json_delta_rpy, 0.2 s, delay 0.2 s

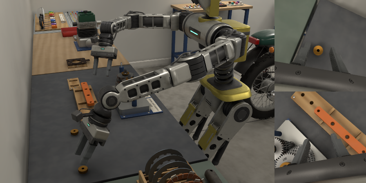R 537 -49 141, 26 42 -87, 84 -54 -1, 52. L 683 443 64, 49 10 -87, 20 -98 0, 48. Base. Camera 710 1248 648, -23 -88 -42, -97 26 -1

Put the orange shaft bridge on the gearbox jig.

{"right": {"position": {"x": 23.2, "y": -3.8, "z": -12.1}, "rotation": {"roll": -0.1, "pitch": -0.2, "yaw": 12.1}}}
